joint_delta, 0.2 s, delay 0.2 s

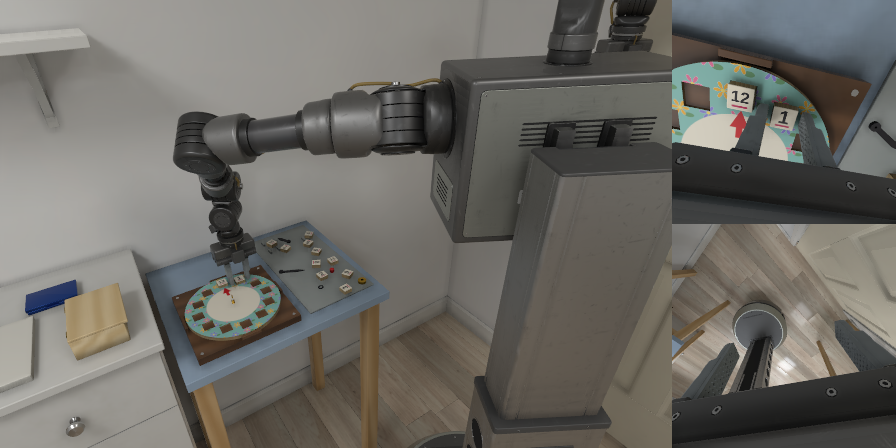R joints -30 139 43 113 -72 37 150, 454 -358 487, 0 0 -100, 0 -100 0, 110. L joints 66 78 -112 80 -44 2 -56, 327 653 44, 0 0 -100, 50 -87 0, 36. Torso joints 913. Camera -621 376 755, 86 -1 -50, -3 -100 -4

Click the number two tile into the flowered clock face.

R500499500501500500500500 L531525517541454483504500
